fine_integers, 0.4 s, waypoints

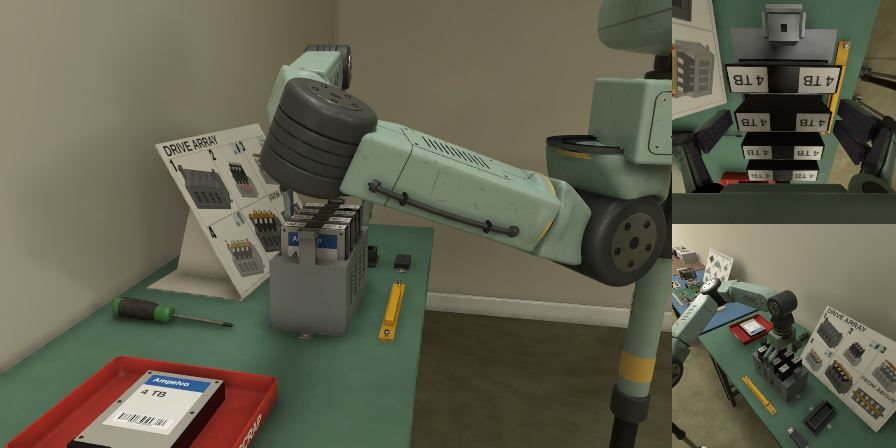R 596 -192 146, 0 0 -100, -100 0 0, 120. Base. Camera 406 682 385, 19 -95 -27, -98 -20 1
59577,-19217,14648,22256,-22154,31,12000,0,0,0

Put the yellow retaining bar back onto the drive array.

59618,-19201,19133,22248,-22147,-55,12000,2,2,0
